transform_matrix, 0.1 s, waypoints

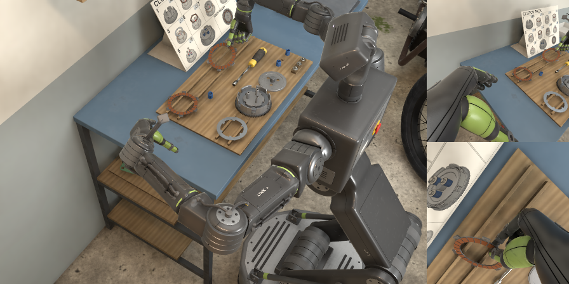R 596 -340 79, 0 79 -62, 0 -62 -79, 0, tips 15 40 125, 16 54 125, 7 44 73, -10 40 65, -21 39 59. L 425 305 282, -21 -61 -77, -94 33 -1, 96, tips 15 12 123, 21 -106 124, 4 -106 125, -13 -107 122, -28 -104 102. Base. Camera -203 1028 1434, 34 -53 -78, -84 -55 1
right matrix: 1.000 0.004 0.003 0.596 0.000 -0.616 0.788 -0.340 0.005 -0.788 -0.616 0.079; gripper: 0.000; thumb: 0.015 0.040 0.125; index: 0.016 0.054 0.125; middle: 0.007 0.044 0.073; ring: -0.010 0.040 0.065; little: -0.021 0.039 0.059
left matrix: -0.259 -0.943 -0.209 0.425 -0.722 0.333 -0.607 0.305 0.642 -0.006 -0.767 0.282; gripper: 0.096; thumb: 0.015 0.012 0.123; index: 0.021 -0.106 0.124; middle: 0.004 -0.106 0.125; ring: -0.013 -0.107 0.122; little: -0.028 -0.104 0.102
base: 0.000 0.000 0.000

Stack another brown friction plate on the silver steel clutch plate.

right matrix: 1.000 0.001 0.000 0.591 0.001 -0.553 0.833 -0.321 0.000 -0.833 -0.553 0.124; thumb: 0.016 0.053 0.120; index: 0.018 0.044 0.121; middle: 0.007 0.044 0.069; ring: -0.010 0.040 0.061; little: -0.020 0.039 0.056
left matrix: -0.258 -0.944 -0.206 0.424 -0.722 0.330 -0.608 0.305 0.642 -0.008 -0.767 0.282
base: 0.000 0.001 0.000
